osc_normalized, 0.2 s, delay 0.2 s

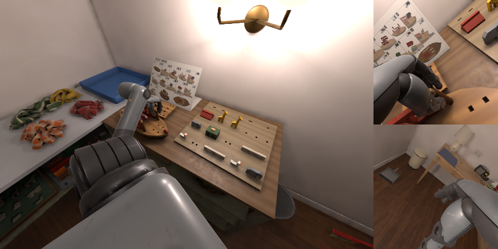R 421 -437 341, 0 0 -100, 36 -93 0, 96, tips 17 -13 122, 29 106 123, 6 107 125, -18 107 121. L 321 623 124, 2 3 -100, -95 -31 -3, 16, tips 17 -30 123, 25 -62 125, 6 -63 125, -14 -42 57. Base. Head 52 46. Camera 100 63 613, 43 55 -72, 78 -62 0

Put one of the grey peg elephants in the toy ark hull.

[0.000, 0.000, 0.000, 0.000, 0.000, 0.000, -1.00, 0.000, 0.000, 0.000, 0.000, 0.000, 0.000, 0.000, 0.000, 0.000, 0.000, 0.000, 0.000, 0.000, -0.001, 0.030, 0.000, 0.000, 0.000, 0.51, 0.000, -0.007, 0.000, 0.000, 0.000, 0.000, 0.000, 0.000, 0.000, 0.001, 0.006, 0.020, 0.000, 0.000, 0.000, 0.000, 0.000]
